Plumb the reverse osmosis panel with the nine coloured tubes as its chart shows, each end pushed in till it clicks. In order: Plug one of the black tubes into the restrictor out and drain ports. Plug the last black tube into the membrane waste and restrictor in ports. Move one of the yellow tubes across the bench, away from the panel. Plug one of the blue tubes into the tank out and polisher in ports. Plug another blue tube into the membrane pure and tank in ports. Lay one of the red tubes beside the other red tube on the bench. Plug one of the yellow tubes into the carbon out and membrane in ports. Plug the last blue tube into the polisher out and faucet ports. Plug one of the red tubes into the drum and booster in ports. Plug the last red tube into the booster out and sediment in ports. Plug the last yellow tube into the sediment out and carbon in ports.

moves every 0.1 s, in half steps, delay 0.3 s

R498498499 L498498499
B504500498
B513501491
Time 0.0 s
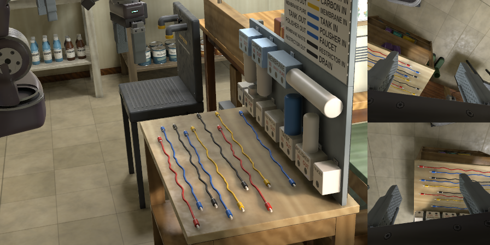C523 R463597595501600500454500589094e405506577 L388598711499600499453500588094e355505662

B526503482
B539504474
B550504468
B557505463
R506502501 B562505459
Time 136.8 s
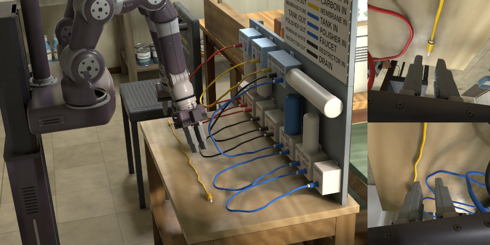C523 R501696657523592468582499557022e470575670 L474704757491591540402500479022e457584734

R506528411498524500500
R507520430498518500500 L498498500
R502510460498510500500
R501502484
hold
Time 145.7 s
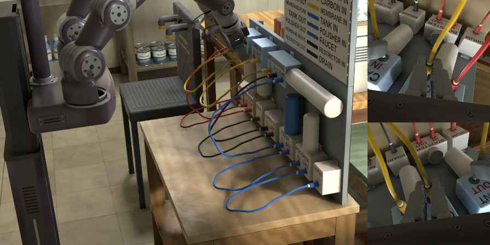C523 R544648738532587536480469593012e473567681 L537650760545587481479531593012e455561754

R531500507500500498500 L531498507500500498500
R533498507 L531498507
R537498508 L535498507
hold
hold
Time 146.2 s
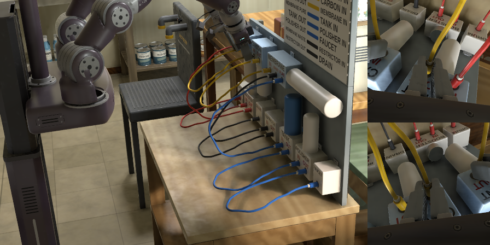C523 R547648738531588536480470593012e477571682 L540650761544588481479531593012e458565755

R516498503 L512498502
R504498501 L502498500
R500498500 L498498500
hold
R502498498
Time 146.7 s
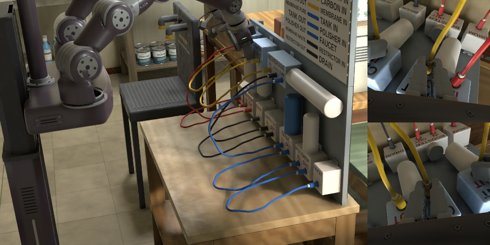C523 R548648739531588535480470593012e477571683 L542650761544588481479531593012e459565755

hold
hold
R498498498 L498498498
R496498497 L496498497
L495498497
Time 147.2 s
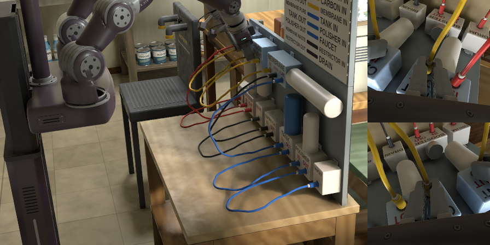C523 R548648739532588536479469593012e477570682 L542650761545587481479531593012e458564755

hold
hold
R496498497500500500510 L495498497500500500510
hold
hold
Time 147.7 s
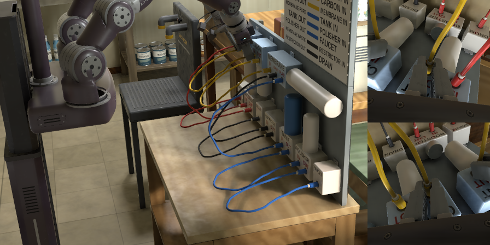C523 R548648739532587536479469593012e476570682 L542650761545587481479531593012e457563754

R496498499
R490484488 L489484504
R481458465498502500500 L469460512502500500500
R471450435498504500500 L441446518510498502500
R467466405496508499500 L415456523520494504500
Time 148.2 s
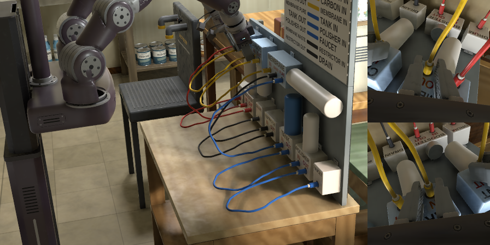C523 R548648738532588536479469593022e476570682 L541649761545587481479531593022e457563754

R469486387492510498500 L402474528523490507500
R474494382492510498500 L398494530523490507500
R474498382492510498500 L396510527519490506500
R474498382490510500500 L397524525515490507500
R471498384490510500500 L397530523513488507500
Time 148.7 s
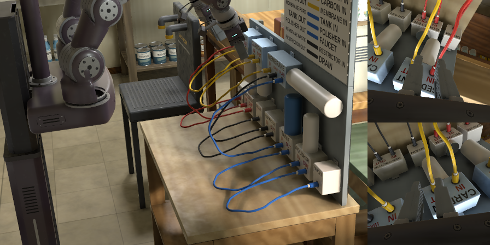C523 R541640718536588531484473595022e468557672 L523640767544590495474519595022e444552752

R472500382490510498500 L397536525511490506500
R470506381490508498500 L400538528511490504500
R469512383490508500500 L405540535509490504500
R471518384490506500500 L413538537507490506500
R471522384490504500500 L425530535505492507500
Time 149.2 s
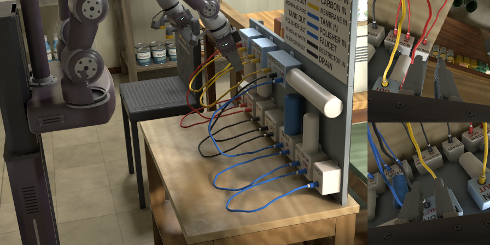C523 R533641685540589521492480598022e457547656 L495648774540591510464505593022e427545749

R471524386490502500500 L448518526
R469526385487502501500 L473510513
R469524385487504501540 L489504504502500502540
R469524383488504499540e493502466 L496502501502500502540
R469524383488502499540e495506464 L498500500502500502540
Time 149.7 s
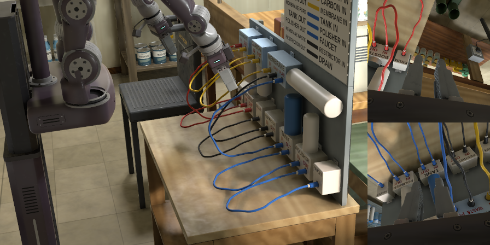C523 R526646656540591513495488599022e452546647 L480654781537592515459501591022e421546750

R469524383488502499532e498508463 L498500500500500500533
R469522393489504502500e503508466
R468520409490502508500e506506471
R476514440492502509500 Le505494503
R488508471
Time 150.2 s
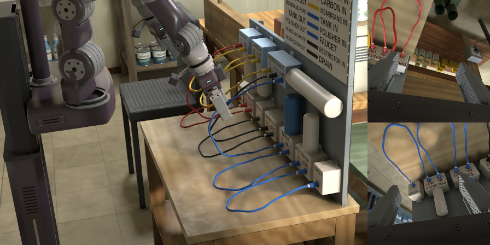C523 R519652629541591505497496600094e451547639 L479654781536592516460500591094e422546750

R496502491
hold
R498498500498500500500
hold
hold
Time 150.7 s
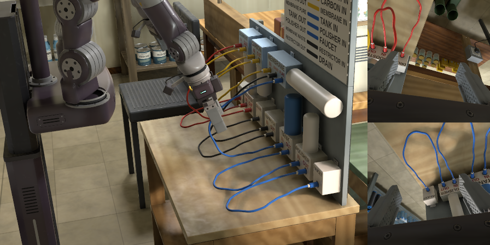C523 R516654619537593501498500600094e452548634 L479654781536592516459500591094e422546750

R498498500
L498498502
R496498501
L498496502
L498498502
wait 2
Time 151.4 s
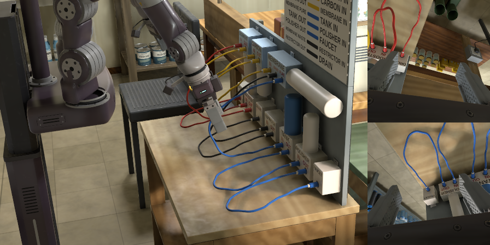C523 R515654619537593500498500600094e452548635 L479654781536592516460500591094e422546750

hold
hold
hold
hold
hold
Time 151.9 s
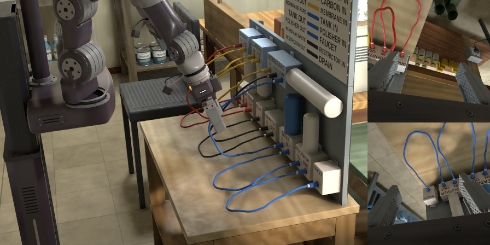C523 R515654619537593500498500600094e452548635 L479654781536592516459500591094e422546750

hold
hold
hold
hold
hold
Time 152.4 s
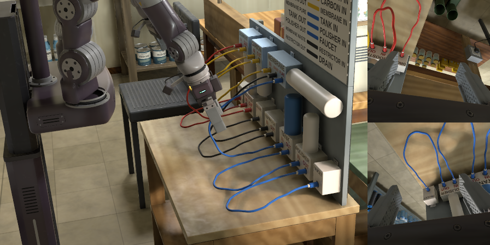C523 R515654619537593500498500600094e452548635 L479654781536592516459500591094e422546750

done
